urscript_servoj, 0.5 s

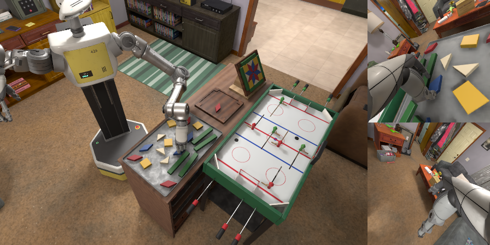R joints 90 115 -54 134 -85 90 -113, 376 -369 436, -1 0 -100, 91 -42 0, 104, tips 9 -10 133, 25 112 135, 7 113 135, -11 113 131. L joints 28 47 -33 104 46 -62 16, 663 281 52, 1 -1 -100, -89 46 -1, 24, tips 14 -23 134, 16 -79 135, 7 -47 80, -11 -44 71. Torso joints 746. Base. Camera 1293 -21 1129, -56 30 -77, 46 89 0
servoj([1.5767, 2.0083, -0.9503, 2.3406, -1.4844, 1.5626, -1.9657]) # right
rq_move(0) # right
set_thumb([0.009, -0.010, 0.133]) # right
set_index([0.025, 0.112, 0.135]) # right
set_middle([0.007, 0.113, 0.135]) # right
set_ring([-0.011, 0.113, 0.131]) # right
servoj([0.4864, 0.8255, -0.5697, 1.8168, 0.7969, -1.0807, 0.2727]) # left
rq_move(197) # left
set_thumb([0.014, -0.023, 0.134]) # left
set_index([0.016, -0.079, 0.135]) # left
set_middle([0.007, -0.047, 0.080]) # left
set_ring([-0.011, -0.044, 0.071]) # left
set_torso([0.746])
set_base([0.000, 0.000, 0.0000])

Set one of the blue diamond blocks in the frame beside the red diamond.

servoj([0.4816, 0.8262, -0.5684, 1.8144, 0.7970, -1.0729, 0.2684]) # left
rq_move(196) # left
set_base([0.000, 0.000, -0.0001])
